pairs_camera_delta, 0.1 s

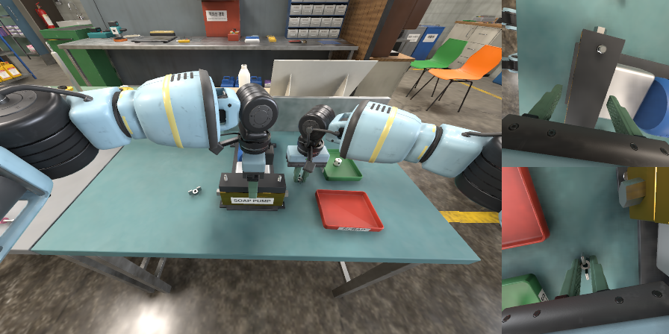R 165 37 562, 1 71 70, -100 -1 2, 16. L 6 39 454, -1 71 70, 2 -70 71, 75. Base. Head 0 45. Camera 437, 0 -71 -71

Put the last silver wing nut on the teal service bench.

R: position x=+0 y=+1 z=+2 rotation rx=-0.5 ry=+0.0 rz=+0.0 grip=+29 | L: position x=+0 y=+0 z=+1 rotation rx=+0.0 ry=+0.0 rz=-0.1 grip=-40
